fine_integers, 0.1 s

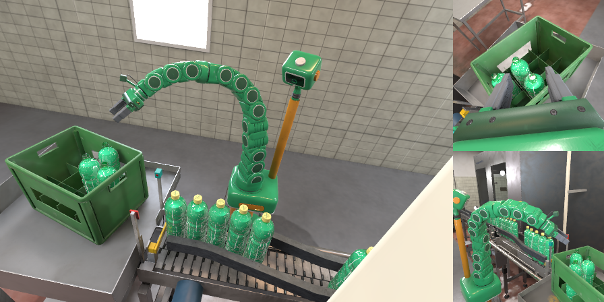R 324 -625 454, 52 -62 -58, -76 -65 0, 60. Camera 1137 -85 975, -80 -6 -60, -15 98 10
32382,-62519,45357,22637,-10494,11638,5970

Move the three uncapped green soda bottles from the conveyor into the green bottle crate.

done
